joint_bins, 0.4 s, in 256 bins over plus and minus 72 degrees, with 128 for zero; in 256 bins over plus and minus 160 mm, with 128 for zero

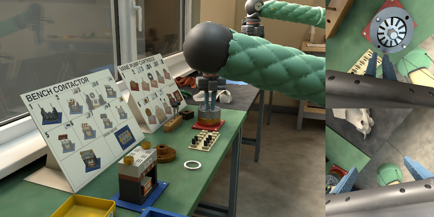R joints 117 48 -98 100 -70 98 -108, 756 -249 280, 0 1 -100, -32 -95 -1, 110. L joints 116 46 -113 114 104 -80 20, 704 191 102, 0 1 -100, -68 -74 -1, 14. Torso joints 463. Camera 52 1209 474, 63 -71 -30, -75 -66 -1

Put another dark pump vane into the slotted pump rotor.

128 128 128 128 128 128 128 255 135 146 119 141 123 129 195 32 127
